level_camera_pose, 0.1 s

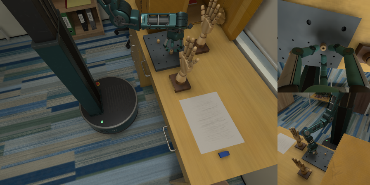R 177 691 682, 0 100 0, -10 0 -99, 30, tips 0 -23 152, 20 11 152, -20 12 153. Base. Camera 1512, -3 87 48, 100 3 0
R544673420500600500490500401030t500500500i500500500m500500500 B500500500

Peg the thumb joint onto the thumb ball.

R544676421500600500490500401031t500499500i501501500m501500500
